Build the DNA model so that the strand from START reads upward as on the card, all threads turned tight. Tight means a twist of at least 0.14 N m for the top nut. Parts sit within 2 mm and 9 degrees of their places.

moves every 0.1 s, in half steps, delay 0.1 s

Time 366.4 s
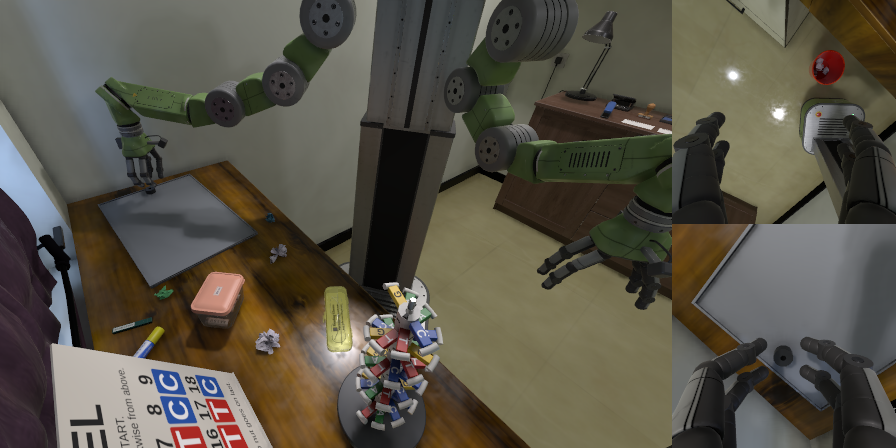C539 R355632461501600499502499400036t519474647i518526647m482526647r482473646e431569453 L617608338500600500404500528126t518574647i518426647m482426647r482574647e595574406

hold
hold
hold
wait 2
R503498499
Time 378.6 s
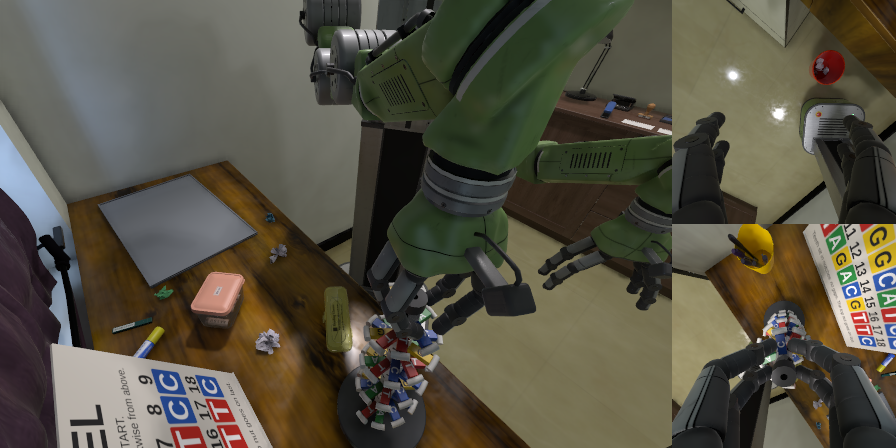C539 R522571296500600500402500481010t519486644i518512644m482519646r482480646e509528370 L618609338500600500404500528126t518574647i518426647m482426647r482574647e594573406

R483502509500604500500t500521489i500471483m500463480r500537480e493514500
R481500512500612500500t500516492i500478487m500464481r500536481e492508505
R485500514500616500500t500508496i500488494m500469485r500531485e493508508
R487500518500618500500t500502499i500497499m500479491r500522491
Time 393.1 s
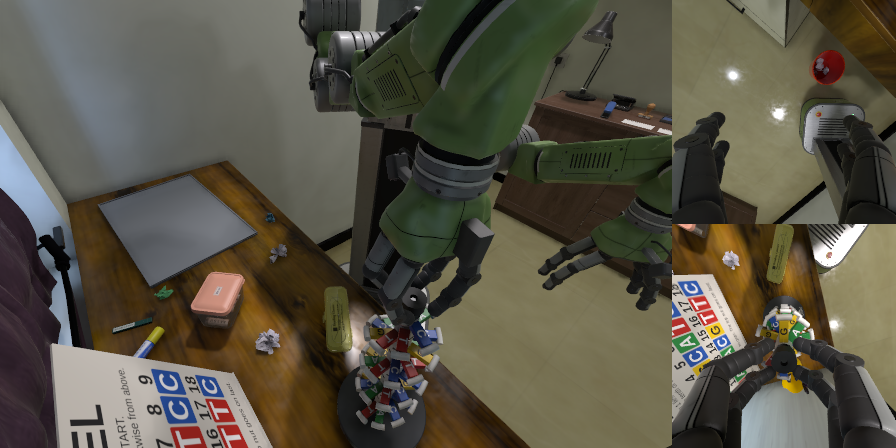C539 R521571301500600500594500534019t519483646i518518646m482517646r482482646e508529374 L617609338500600500404500528126t518574647i518426647m482426647r482574647e594573406

R498498503500384500500e499500497
R498498503500384500500e501500498
R498498503500384500500e500500500
R498498503498384499500e500498500
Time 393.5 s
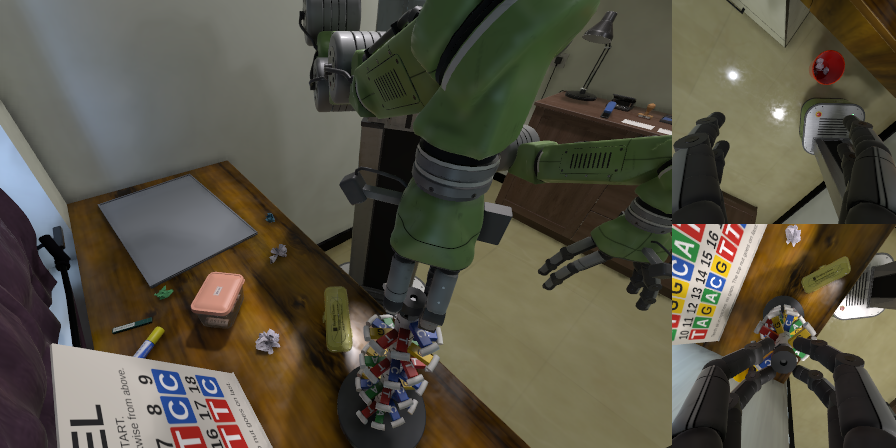C539 R521571301500600501526500597019t519483646i518518646m482517646r482482646e508529374 L617609338500600500404500528126t518574647i518426647m482426647r482574647e594573406

R498498503498384499500e500498500
R498500503500384500500e499500497
R500500504500384500500e500500496
R501498503500384500500e499500497
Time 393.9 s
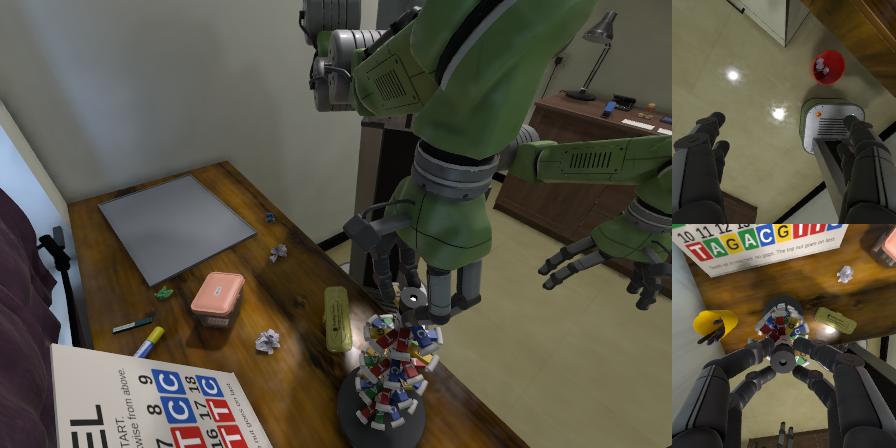C539 R521571301500600500444500583019t519483646i518518646m482517646r482482646e508529374 L617608338500600500404500528126t518574647i518426647m482426647r482574647e594573406

R498498503500382500500e499502497
R498498503500386500500e499502497
R498498503500396500500
R498498503498410499500e498498499
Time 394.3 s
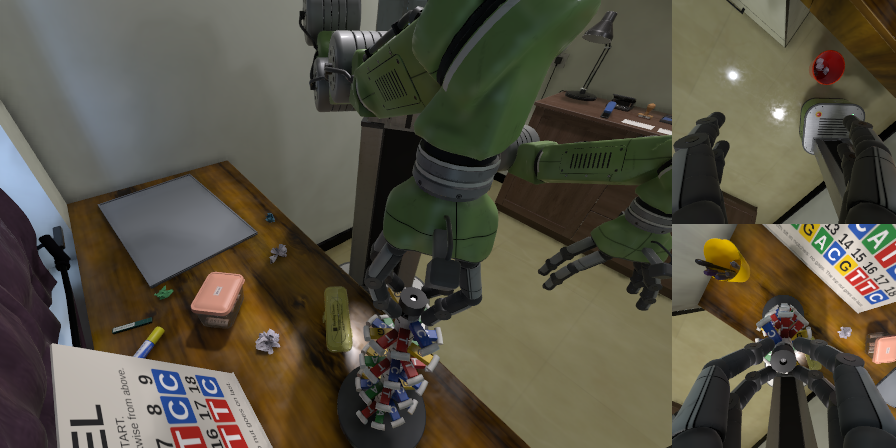C539 R521571301499600500401499513019t519483646i518518646m482517646r482482646e508529374 L617609338500600500404500528126t518574647i518426647m482426647r482574647e594573406

R498498503499436497500
R498498503500462500500
R498498503500482500500
hold
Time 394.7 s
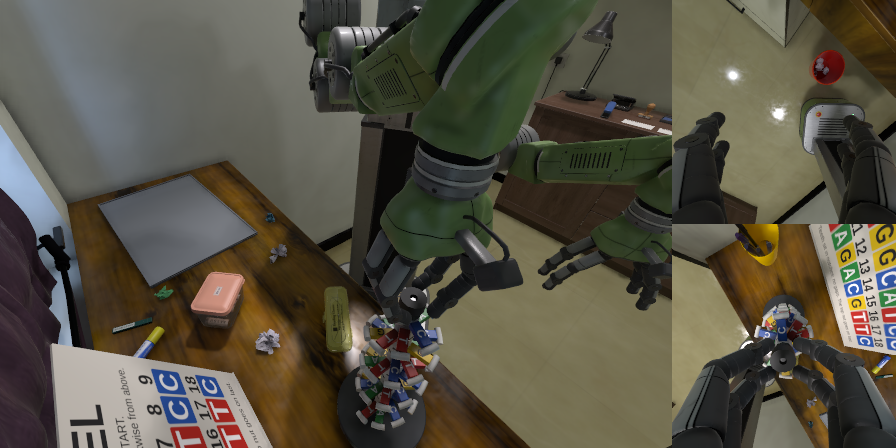C539 R521571301500600500404500472019t519483646i518518646m482517646r482482646e508528375 L617609338500600500404500528126t518574647i518426647m482426647r482574647e594574406

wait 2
Rt500504500i500495500m500495500r500504500
hold
Rt500504500i500495500m500495500r500504500
Rt500504500i500495500m500496500r500505500
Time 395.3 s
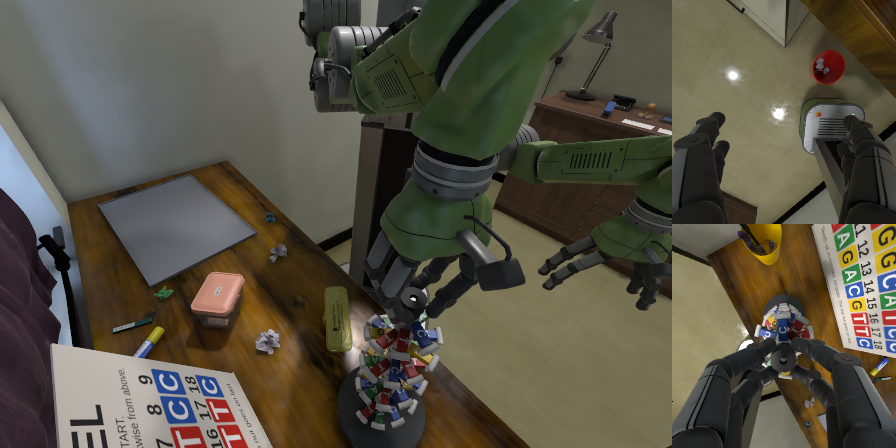C539 R521571301500600500404500471013t519485646i518515647m482514647r482485646e508528375 L617609338500600500404500528126t518574647i518426647m482426647r482574647e594574406

Rt500502499i500497499m500497499r500503499
R498498503500504500500t500509496i500487494m500487494r500513494
R498498503500518500500t500513494i500481490m500481490r500518491
R498498503500538500500t500511495i500485493m500485493r500513494
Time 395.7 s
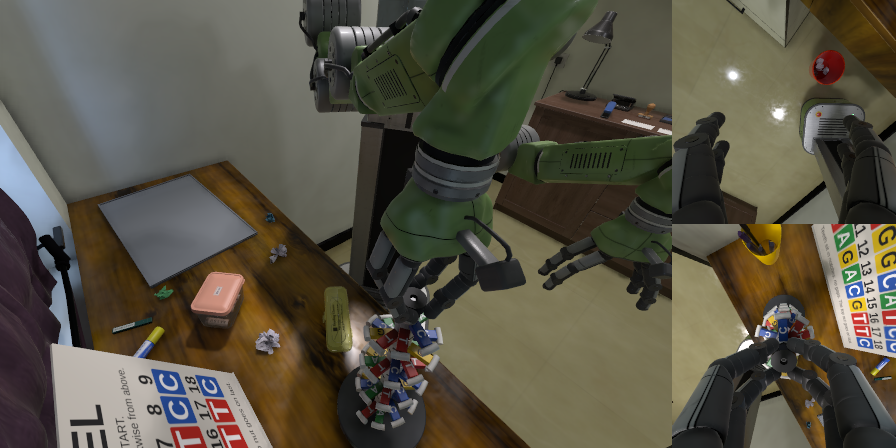C539 R521571301500600500404500472008t519487646i518511646m482511646r482489646e508528375 L618609338500600500404500528126t518574647i518426647m482426647r482574647e594574406

R500496504500566500500t499511495i500483491m500484492r500516492
R500496504499590502500t499512494i500480489m500482490r500519490
R500496504499606502500t499513494i500479489m500481490r500520490
R498496503500612500500t499514493i500477487m500479488r500522488e500508493
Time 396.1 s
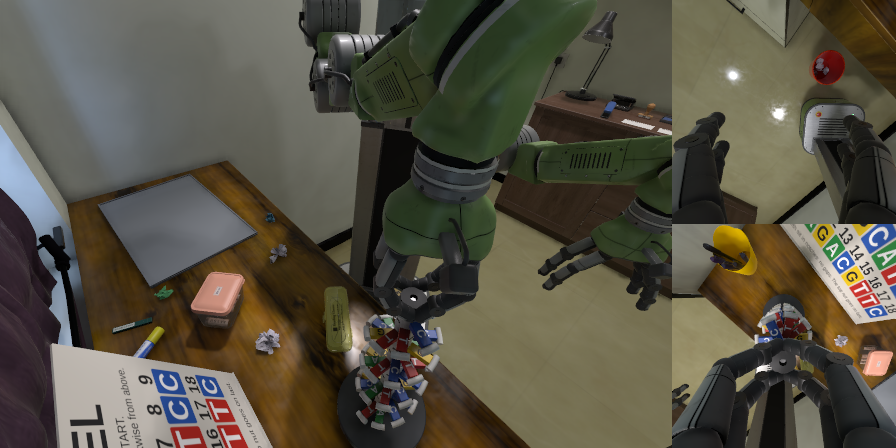C539 R521572301500600500401500517000t519494644i518506644m482504643r482494643e508530374 L617609338500600500404500528126t518574647i518426647m482426647r482574647e594574406

R499496502498616499500t499515492i500476486m500478487r500523487e500502496
R499496502500616500500t499514493i500477487m500479488r500522488
R498496503499616502500t499511495i500481490m500483491r500518491e501498498
R499496502499616502500t499508496i500484492m500486493r500515492e500494500
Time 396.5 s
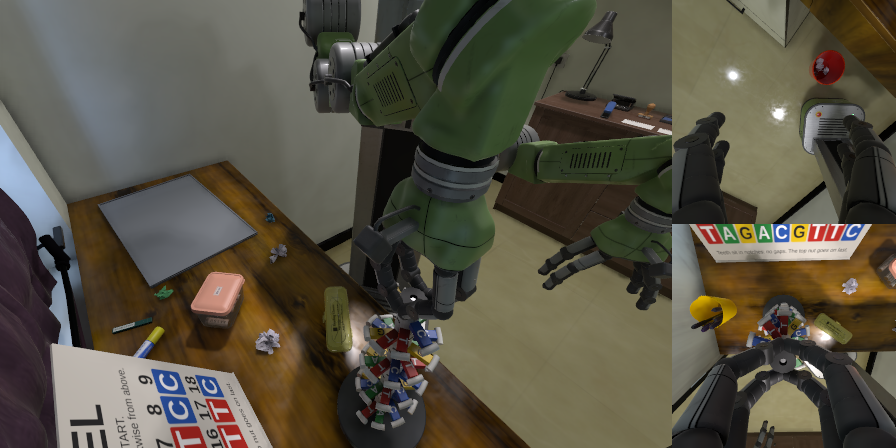C539 R521571301500600501447500585000t519495644i518505644m482503643r482495644e508533373 L617608338500600500404500528126t518574647i518426647m482426647r482574647e594574406

R496496502499618502500t499506498i500488495m500490496r500511495e500496500
R496496502500616500500t499503499i500492497m500494498r500507497e499500497
R496498502500616500500t499501500i500495498m500497499r500505499e499498497
R496498502500616500500t499500500i500497499m500499500r500503500e498498499
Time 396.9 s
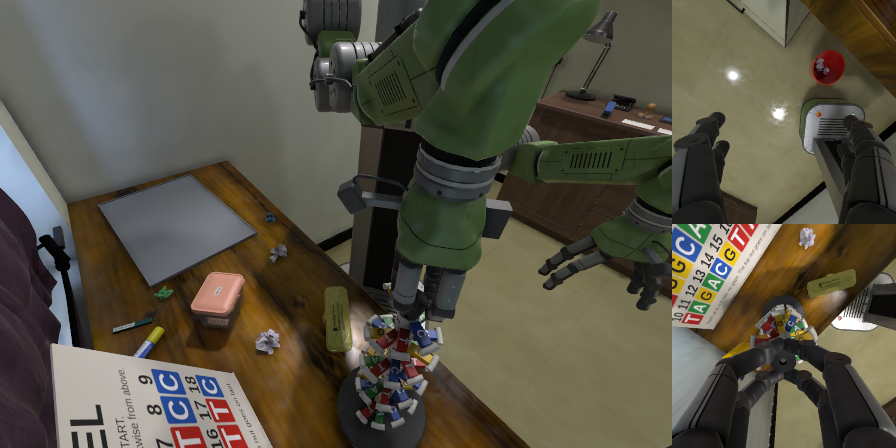C539 R521571301500600500529500596000t520495645i518506645m482504645r482495644e508532373 L618608338500600500404500528126t518574647i518426647m482426647r482574647e595573406

R496498502500616500500t499499500i500498499m500500499r500501500e500498500
R495500504500616500500t499499500i500499499m500501500r500500499e501500498
R497500505500618500500i500500499m500501500r500499500e501500498
R497500505500618500500t499499501m500501501e501498498
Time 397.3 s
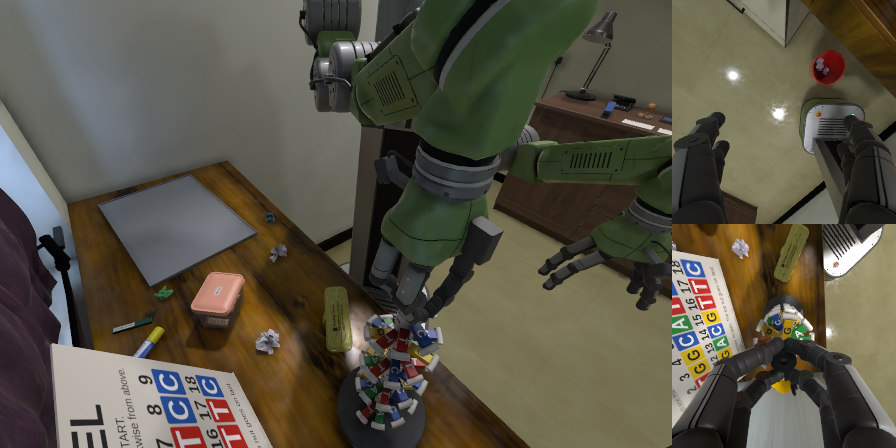C539 R521571301500600500591500541000t519493645i518507646m482506645r482494645e508532373 L618609338500600500404500528126t518574647i518426647m482426647r482574647e594573406

R497498505500616500500i500501500r500498501e501498498
R497498505500616500500t499499501m500502501e500500496
R498500503500616500500r500498501e500500496
R500500504500616500500t500499500e500500496
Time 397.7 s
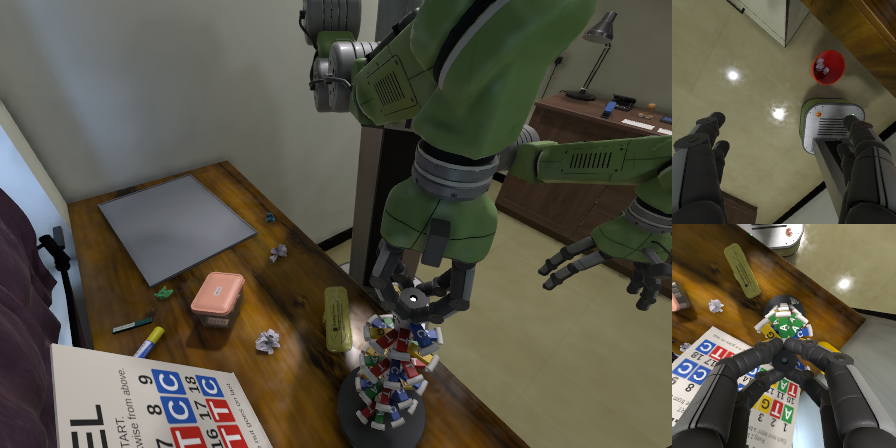C539 R521571301500600500591500458000t519492646i518508646m482507646r482494645e508532374 L617609338500600500404500528126t518574647i518426647m482426647r482574647e594573406

R498500503500618500500e499500497
R498500503500618500500e499500497
R498500503500616500500r500498500e499500497
R498500503498614499500
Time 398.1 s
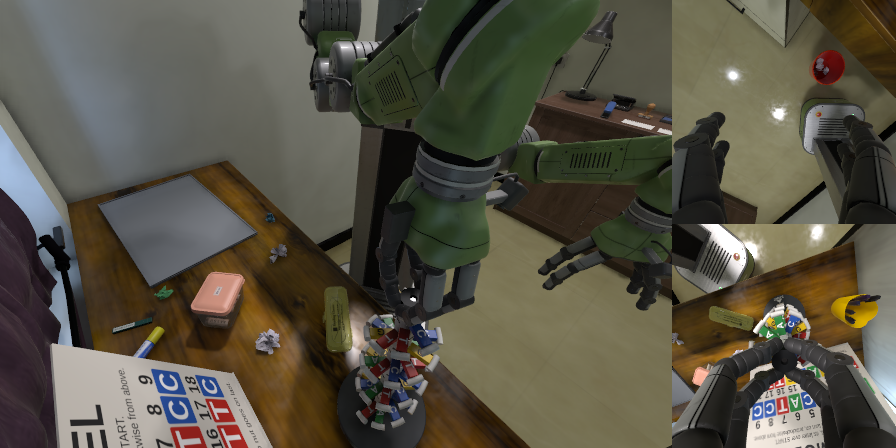C539 R521571301500600500537500407001t519492646i518508646m482508646r482493646e508532373 L617608338500600500404500528126t518574647i518426647m482426647r482574647e594573406

R498498503498606499500
R498498503500590500500i500501501r500499501
R498500503500564500500
R498500503500538500500
